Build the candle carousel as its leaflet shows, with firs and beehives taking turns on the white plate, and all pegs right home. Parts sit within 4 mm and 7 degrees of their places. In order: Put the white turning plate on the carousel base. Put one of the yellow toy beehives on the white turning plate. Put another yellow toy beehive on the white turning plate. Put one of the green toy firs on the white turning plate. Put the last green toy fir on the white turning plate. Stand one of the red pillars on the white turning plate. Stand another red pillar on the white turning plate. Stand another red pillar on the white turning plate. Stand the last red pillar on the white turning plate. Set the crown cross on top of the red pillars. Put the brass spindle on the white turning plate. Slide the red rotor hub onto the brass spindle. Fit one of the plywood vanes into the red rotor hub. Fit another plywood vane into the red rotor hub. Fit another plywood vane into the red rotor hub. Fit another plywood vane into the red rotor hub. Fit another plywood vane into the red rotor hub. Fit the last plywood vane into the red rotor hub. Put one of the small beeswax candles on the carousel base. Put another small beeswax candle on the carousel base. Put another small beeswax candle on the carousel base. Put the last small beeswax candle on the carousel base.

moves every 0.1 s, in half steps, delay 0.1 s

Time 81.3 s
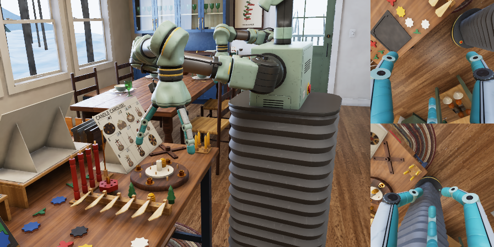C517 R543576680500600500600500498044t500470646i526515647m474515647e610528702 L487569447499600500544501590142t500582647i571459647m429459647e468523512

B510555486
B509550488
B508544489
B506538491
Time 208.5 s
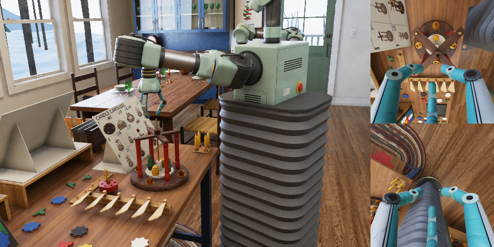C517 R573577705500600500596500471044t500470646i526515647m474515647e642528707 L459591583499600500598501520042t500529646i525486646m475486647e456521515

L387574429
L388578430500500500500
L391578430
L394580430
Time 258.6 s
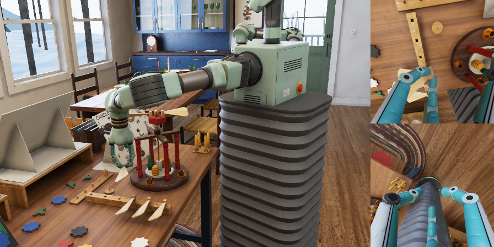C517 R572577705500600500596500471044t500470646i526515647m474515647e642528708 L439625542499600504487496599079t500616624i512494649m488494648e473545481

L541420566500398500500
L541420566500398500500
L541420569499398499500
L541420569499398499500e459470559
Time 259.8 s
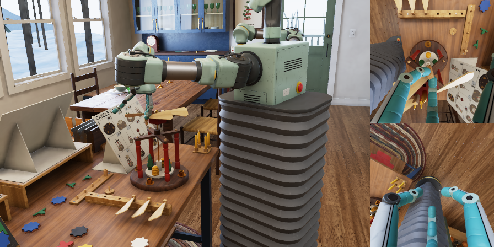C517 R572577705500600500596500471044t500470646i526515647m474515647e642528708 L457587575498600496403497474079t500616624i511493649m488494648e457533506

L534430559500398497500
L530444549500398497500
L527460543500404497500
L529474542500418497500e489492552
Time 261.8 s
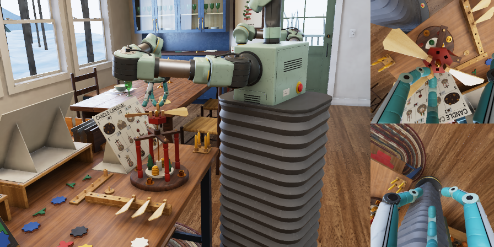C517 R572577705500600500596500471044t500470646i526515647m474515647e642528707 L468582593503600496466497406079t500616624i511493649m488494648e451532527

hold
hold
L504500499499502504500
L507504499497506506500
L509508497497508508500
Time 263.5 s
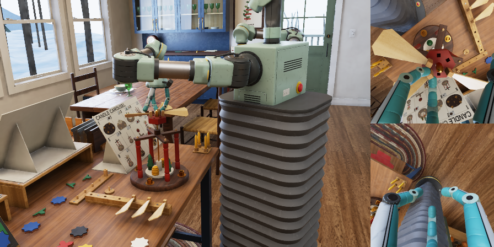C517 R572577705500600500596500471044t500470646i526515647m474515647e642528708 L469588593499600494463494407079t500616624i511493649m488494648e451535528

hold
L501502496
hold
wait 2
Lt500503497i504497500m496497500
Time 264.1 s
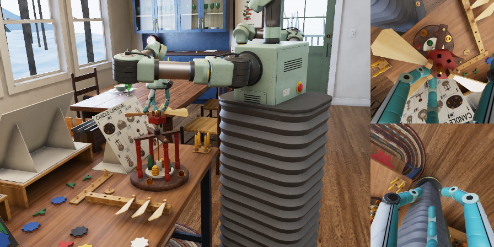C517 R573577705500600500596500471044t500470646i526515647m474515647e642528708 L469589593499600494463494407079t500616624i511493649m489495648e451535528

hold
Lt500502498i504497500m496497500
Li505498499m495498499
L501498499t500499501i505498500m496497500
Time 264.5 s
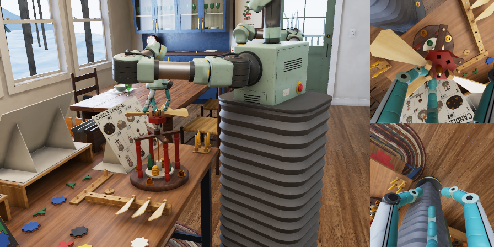C517 R572577705500600500596500471044t500470646i526515647m474515647e642528708 L469589593499600494463494407086t500618621i515491648m485492648e451536528

Li504498499m496497499
hold
Lt500501499
hold
hold
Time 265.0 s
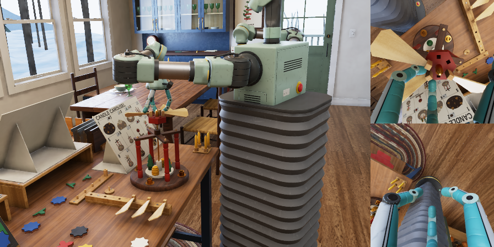C517 R572577705500600500596500471044t500470646i526515647m474515647e642528708 L469589593499600494463494407093t500618622i520489647m481489647e451536528

L501490499t500500501
L501482499
L501472499
L501462496i500500499
L500444494
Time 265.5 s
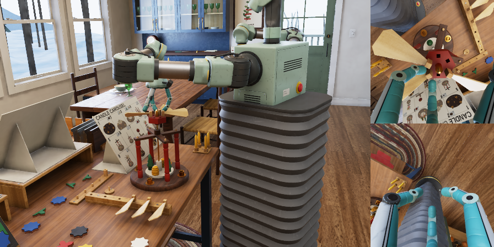C517 R572577705500600500596500471044t500470646i526515647m474515647e642528708 L469587593499600494463494407093t500618622i520489647m480489647e451535529

L500430489500502500500t500501500
L493436470500514500500t500501499
L490452452500530500500
L485480445500558500500t500499501
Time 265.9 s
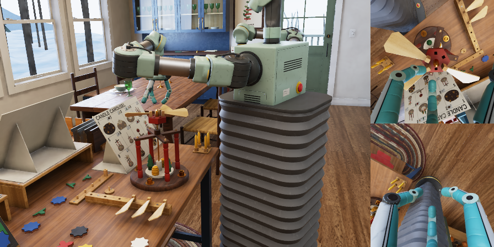C517 R572577705500600500596500471044t500470646i526515647m474515647e642528707 L468578592499600494462494408093t500618621i520489646m480489647e452529527

L485504445501582501500
L484530443501598501500t500499501
L483548436501604501500t500501499
L480560427499606501500
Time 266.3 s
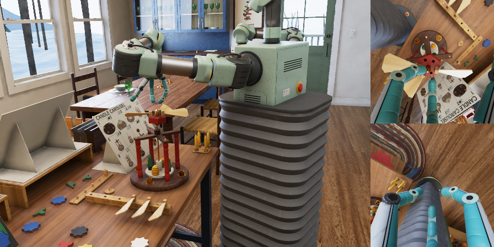C517 R573577705500600500596500471044t500470646i526515647m474515647e642528707 L465577583497600495430495429093t500617622i520489646m480489647e454528517

L480566422499606501500
L480570419499606501500t500500501
L479572418500606500500
L479572418500606500500
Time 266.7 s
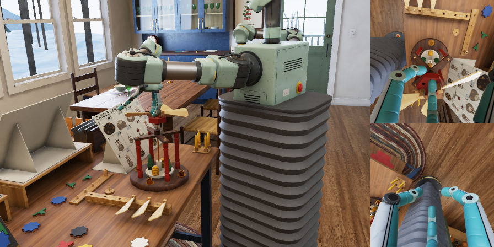C517 R572577705500600500596500471044t500470646i526515647m474515647e642528708 L462588572495600498402495479093t500618621i520489646m480489647e459534503

L477570419501606501500
L477570419501606501500t500501499
L477570419500606503500t500501499
L477572419499606501500t500501499
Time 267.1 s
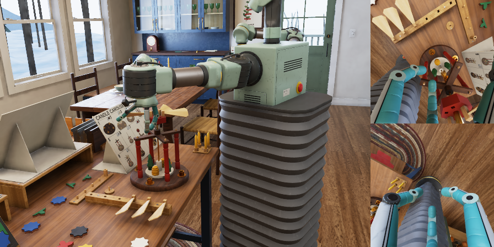C517 R572577705500600500596500471044t500470646i526515647m474515647e642528708 L458600559495600502407495537093t500618622i520489646m480489647e467540488

L477570419499606501500
L477570419499606501500
L477570419499608501500t500499501
L480566425499608501500e542512465
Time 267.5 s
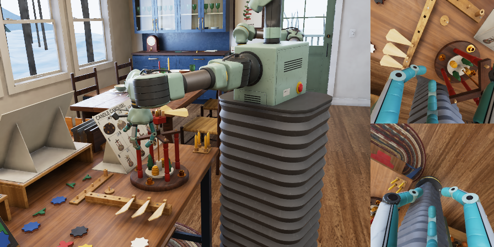C517 R572577705500600500596500471044t500470646i526515647m474515647e642528708 L454611546497600504443495582093t500619621i520489646m480489647e476544477

L483562433500608500500e533512474
L485552447500606500500t500501499
L487548457500602500500
L488564459499574501500
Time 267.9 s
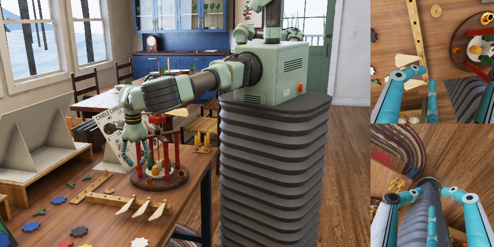C517 R572577705500600500596500471044t500470646i526515647m474515647e642528708 L451622535500600505499495600093t500618622i520489646m480489647e482546472

L488586456499544501500t500500501
L491596462
L495592472
L497574486t500499501
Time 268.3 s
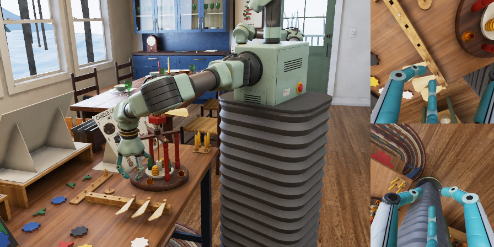C517 R572577705500600500596500471044t500470646i526515647m474515647e642528708 L449634529502600504532496595093t500618622i520489646m480489647e482546472

L500556494t500500501
L503532500t500501500
L504514501t500501499
Lt500501499
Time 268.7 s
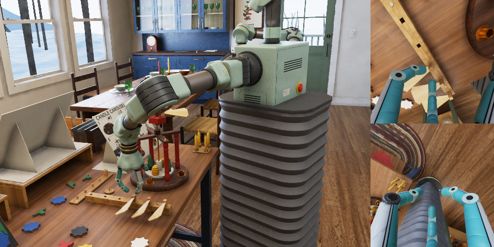C517 R572577705500600500596500471044t500470646i526515647m474515647e642528708 L448645527502600504532496595092t500616624i520489646m480489647e478547475

hold
L501498499
Lt500500499
Lt500501499
hold
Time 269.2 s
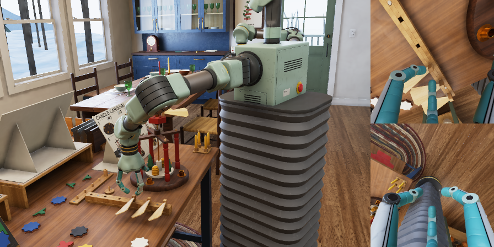C517 R572577705500600500596500471044t500470646i526515647m474515647e642528708 L448646527501600504532496595092t500617622i520489646m480489647e478547475

hold
L503496500
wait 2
L503510506
L503522509
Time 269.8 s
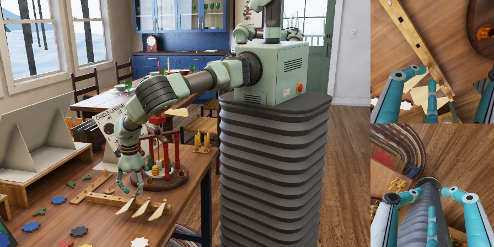C517 R572577705500600500596500471044t500470646i526515647m474515647e642528708 L448646527501600504532496595093t500618621i520489646m480489647e478547475

L503530509
L503530506
L504520501
hold
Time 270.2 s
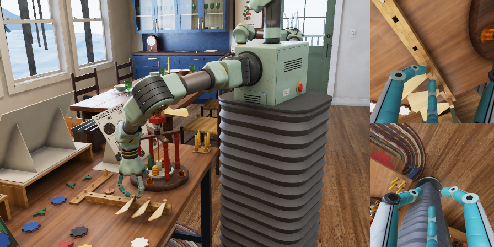C517 R572577705500600500596500471044t500470646i526515647m474515647e642528708 L448651529502600504532496595093t500618621i520489646m480489647e476548478

hold
hold
hold
hold
Li496502501m504502501
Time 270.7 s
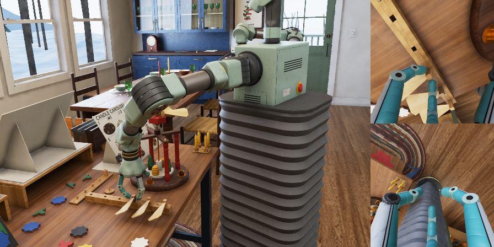C517 R572577705500600500596500471044t500470646i526515647m474515647e642528708 L449652528501600504532496595093t500618621i520489646m480489647e475548479

hold
Li496502501m504502501
Li496503501m505503500
Li496503500m506503499
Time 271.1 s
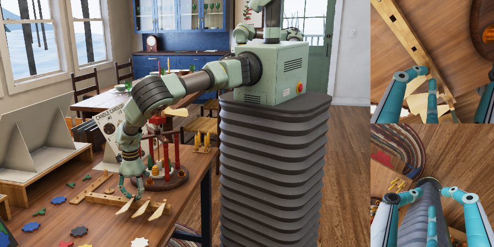C517 R572577705500600500596500471044t500470646i526515647m474515647e642528708 L448652529501600504532496595088t500618621i516491647m484491648e475548479

Li495503500m506504499
Li494503499m505503499
Li493503498m506503498
Li491503497m508503497
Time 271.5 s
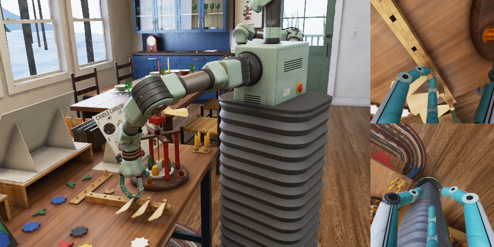C517 R572577705500600500596500471044t500470646i526515647m474515647e642528708 L448652528501600504532496595082t500618621i513493648m488494648e475548479

Li490503496m509503497
Li489503495m510502496
Li488502495m512502495
Li488501495m512501495
hold
L501492501
L503482500
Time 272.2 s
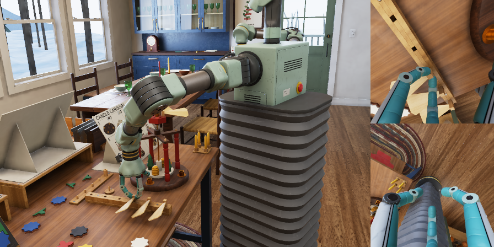C517 R572577705500600500596500471044t500470646i526515647m474515647e642528708 L448652528501600504532496595080t500618621i512494648m489494648e475548479

L501470499
L501458499
L503444500
L503426500
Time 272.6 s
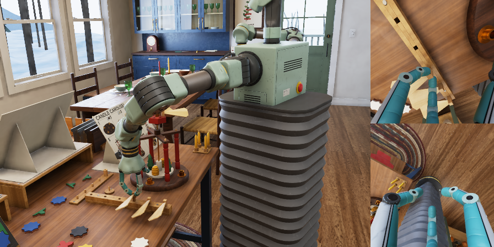C517 R572577705500600500596500471044t500470646i526515647m474515647e642528708 L448647528501600504532496595080t500618621i512494648m489494648e477547477

L503406500
L501384499
L503368500
L503360500
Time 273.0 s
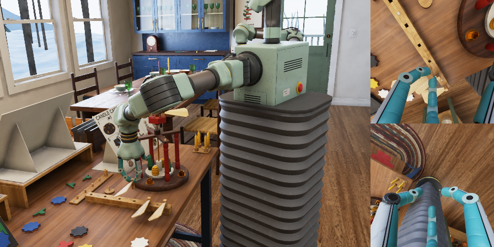C517 R572577705500600500596500471044t500470646i526515647m474515647e642528708 L448632529501600504532496595080t500618621i512494648m489494648e482546472

L505358509
L510360519
L515366538
L521376560
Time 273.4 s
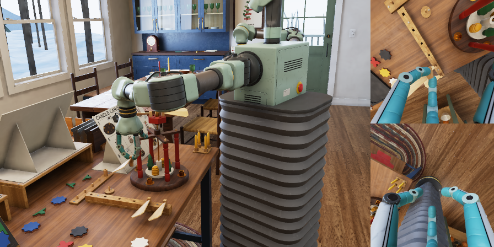C517 R572577705500600500596500471044t500470646i526515647m474515647e642528708 L449610530501600504532496595080t500618621i512494648m489494648e486544468

L528392581499500499500
L532408600
L536424612
L539438621497502500500
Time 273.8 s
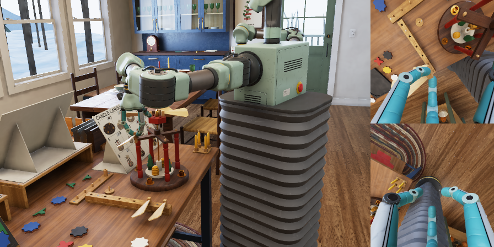C517 R572577705500600500596500471044t500470646i526515647m474515647e642528708 L453593543501600504532496595080t500618621i512494648m489494648e479542474

L541446627e413472609
L543450628
L541450624
L540452617
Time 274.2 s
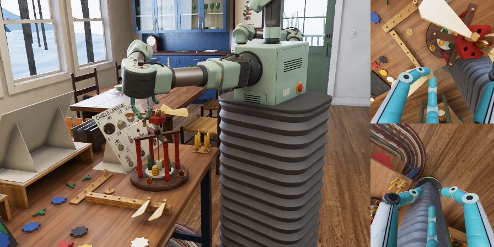C517 R572577705500600500596500471044t500470646i526515647m474515647e642528708 L459585563501600502533497594080t500618621i512494648m489494648e466539490

L536462604500500500500
L532474591
L524492568
L516510543
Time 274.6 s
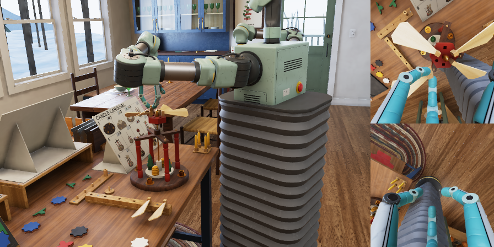C517 R572577705500600500596500471044t500470646i526515647m474515647e642528708 L464579580501600502533498594080t500618621i512494648m489494648e456534508

L508518520
L504514504
hold
hold
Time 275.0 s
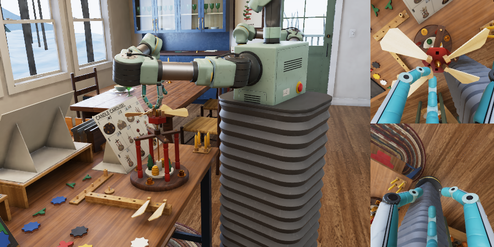C517 R572577705500600500596500471044t500470646i526515647m474515647e642528708 L466581584501600502533498594080t500618621i512494648m489494648e454535514

hold
hold
L501502499497502500500
L500506500493506501500
L500510500489508503500
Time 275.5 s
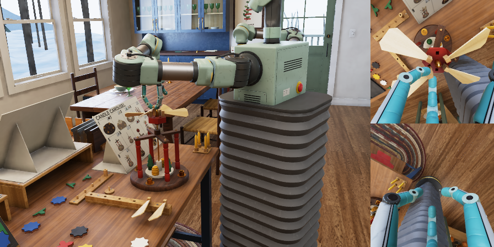C517 R572577705500600500596500471044t500470646i526515647m474515647e642528708 L466582584501600502533498594080t500618621i512494648m489494648e454535514

L500512500
L501512499
L501510499
L503508497
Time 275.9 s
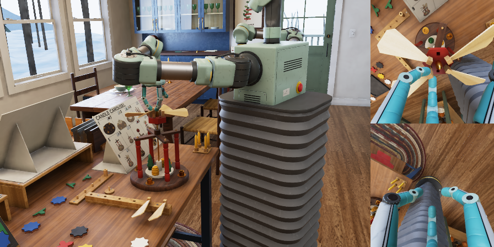C517 R572577705500600500596500471044t500470646i526515647m474515647e642528708 L465584584500600497536503593080t500618621i512494648m489494648e453534517

hold
L501504496
L500506497
L501510499
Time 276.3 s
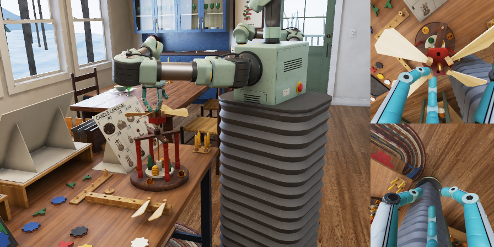C517 R572577705500600500596500471044t500470646i526515647m474515647e642528708 L466585584500600497536503593080t500618621i512494648m489494648e453535517

L501512499
L501514499
L501514496
L501512496
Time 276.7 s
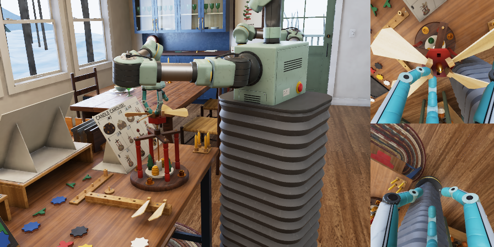C517 R572577705500600500596500471044t500470646i526515647m474515647e642528708 L465588584500600497536503593080t500618621i512494648m489494648e453536517

L501508496
hold
hold
hold
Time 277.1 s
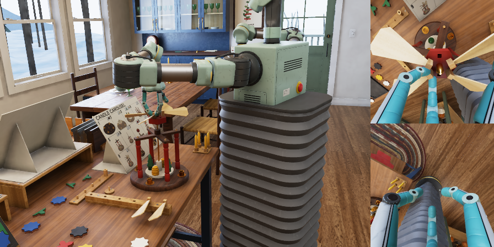C517 R573577705500600500596500471044t500470646i526515647m474515647e642528708 L465589584500600497536503593080t500618621i512494648m489495648e453537517

Lt500501499i493501497m508500497
Li504497500m496497500
hold
Lt500499501i504497500m496498500
Li505498499m495498499
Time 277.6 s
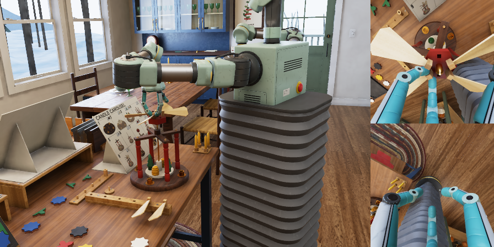C517 R572577705500600500596500471044t500470646i526515647m474515647e642528708 L465589584500600497536503593085t500619620i514492648m487493648e453537517

Li504498499m496498499
Lt500501499i503498499m496497499
hold
hold
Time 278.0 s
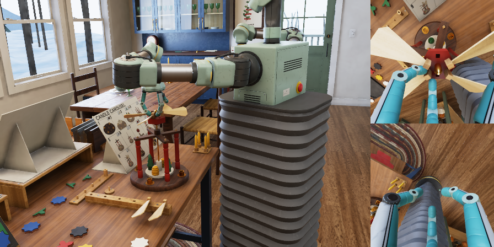C517 R572577705500600500596500471044t500470646i526515647m474515647e642528708 L465589584500600497536503593091t500618621i519490647m482490647e453537517

Lt500499501
Lt500499501
hold
Lt500501499
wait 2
Lt500499501
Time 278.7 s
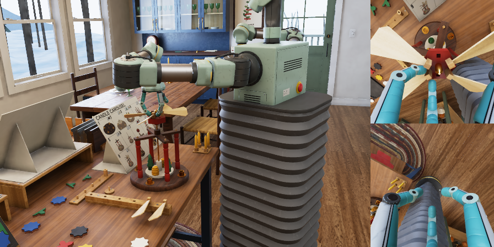C517 R572577705500600500596500471044t500470646i526515647m474515647e642528708 L465589584500600497536503593093t500618621i519489647m481489647e453537517

L501498499
hold
Lt500501499
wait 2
L501490496t500499501
L501482496
L503472497
L503464497t500501499
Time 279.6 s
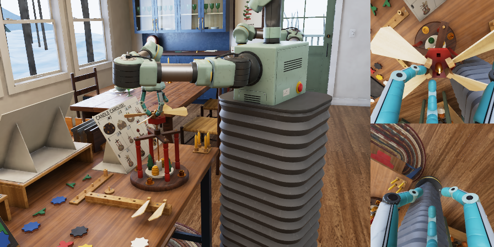C517 R572577705500600500596500471044t500470646i526515647m474515647e642528708 L465588584500600497536503593092t500618621i519489647m481489647e453537516

L501452499
L501444499
L501438499t500499501
L501438499
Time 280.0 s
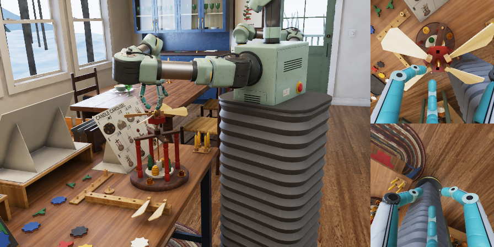C517 R572577705500600500596500471044t500470646i526515647m474515647e642528708 L465581584500600497536503593093t500619620i519489647m481489647e454534517

L503446497
L503458497t500501499
L503474497
L501486499
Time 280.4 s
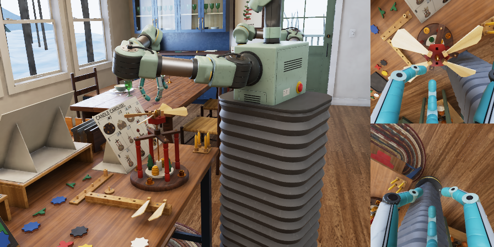C517 R572577705500600500596500471044t500470646i526515647m474515647e642528708 L465573584500600497536503593093t500618621i519489647m481489647e454529517

Lt500499501
hold
hold
Lt500501499
B500494505
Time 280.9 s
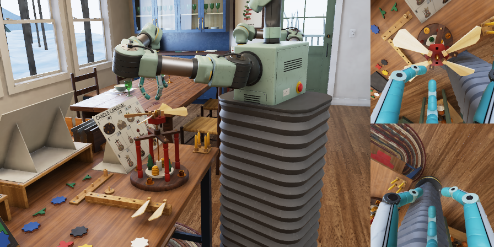C517 R572577705500600500596500471044t500470646i526515647m474515647e642528708 L465572584500600497536503593092t500618622i519489647m481489647e454528518

B500484515
Lt500499501 B500471527
B501461537
B502451545
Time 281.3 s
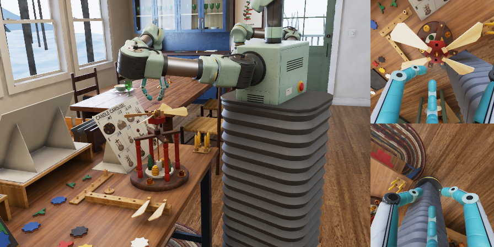C517 R570576709501600500597499476044t500470646i526515647m474515647e641528714 L469572582500600497531502595093t500618621i519489647m481489647e460528517

Lt500501499 B502444552
B502438557
B503436560
Lt500499501 B504437560
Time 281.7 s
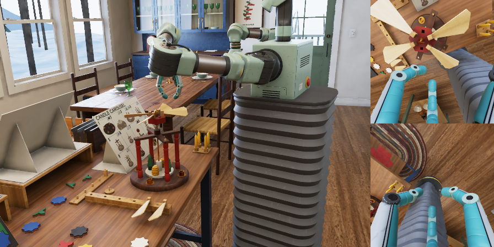C517 R566577725500600500600500490044t500470646i526515647m474515647e635528737 L485572585500600497517503598093t500619621i519489647m481489647e483528518

B503440557
B502444552
Lt500501499 B501451545
B501461537
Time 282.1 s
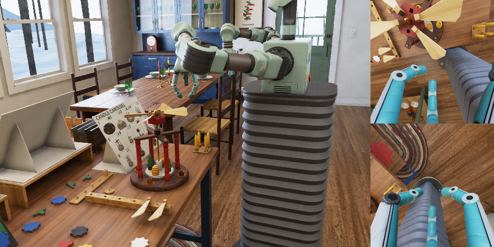C517 R557577739500600500600500506044t500470646i526515647m474515647e623528762 L499572588501600497501503600092t500618622i519489647m481489647e509528521

B501472527
Lt500499501 B501483515
hold
hold
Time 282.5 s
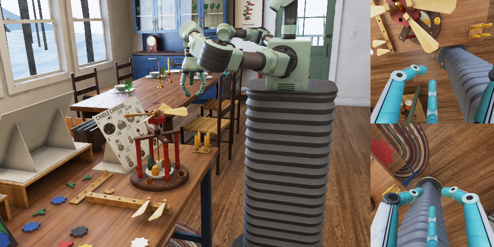C517 R553577745500600500599500513044t500470646i526515647m474515647e615528775 L505572590501600497495503600093t500618621i519489647m481489647e522528524

Lt500501499
hold
hold
Lt500499501
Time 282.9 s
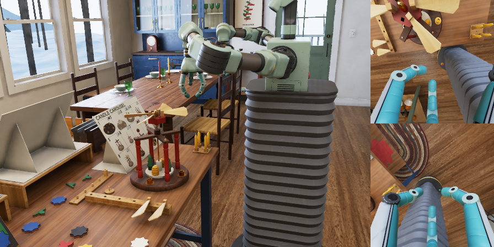C517 R553576743500600500599500513044t500470646i526515647m474515647e615528775 L505572589501600497495503600093t500619621i519489647m481489647e522528524

hold
hold
Lt500501499
hold
